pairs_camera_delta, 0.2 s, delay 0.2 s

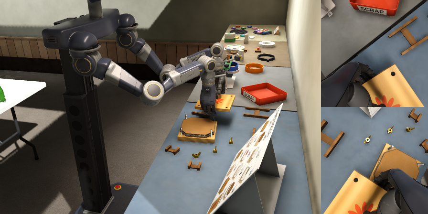R 272 -12 1576, 35 37 86, -22 93 -31, 60, tips 15 9 124, 21 85 126, 4 84 125, -13 85 121, -28 87 109. L 316 -64 1675, -12 95 -28, -30 -30 -91, 60, tips 15 -9 125, 21 -84 125, 4 -84 125, -13 -85 122, -27 -87 109. Base. Camera 1658, -5 -90 -44

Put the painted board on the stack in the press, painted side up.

R: position x=+0 y=+0 z=+0 rotation rx=+0.0 ry=+0.0 rz=+0.1 grip=-1 thumb thumb_x=+0 thumb_y=+0 thumb_z=+0 index index_x=+1 index_y=-2 index_z=+0 middle middle_x=+0 middle_y=+0 middle_z=+0 ring ring_x=+1 ring_y=-1 ring_z=+0 little little_x=+1 little_y=+0 little_z=+0 | L: position x=+0 y=+0 z=+0 rotation rx=+0.1 ry=+0.0 rz=+0.0 grip=-1 thumb thumb_x=+0 thumb_y=+0 thumb_z=+0 index index_x=+0 index_y=+2 index_z=+0 middle middle_x=+0 middle_y=-1 middle_z=+0 ring ring_x=-1 ring_y=+0 ring_z=+0 little little_x=+0 little_y=+0 little_z=+0 | base forward=-6 left=+2 turn_left=-0.4
